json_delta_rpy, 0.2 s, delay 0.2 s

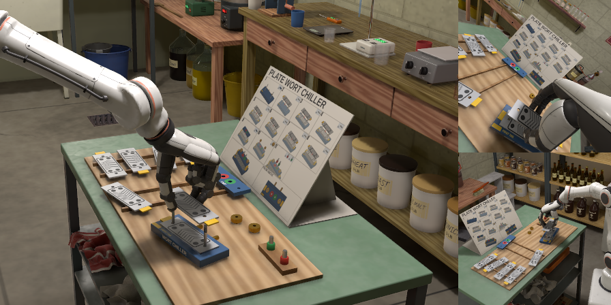R 528 -347 120, 0 2 -100, 99 -13 0, 45, tips 21 33 176, 33 99 178, 9 99 177, -14 60 80, -31 59 72. Base. Camera -363 -1322 806, 66 63 -40, 70 -72 3

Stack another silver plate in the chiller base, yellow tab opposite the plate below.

{"arm": {"position": {"x": -0.1, "y": 0.1, "z": -0.8}, "rotation": {"roll": -0.1, "pitch": 0.1, "yaw": 0.1}, "grip": 0.22}}
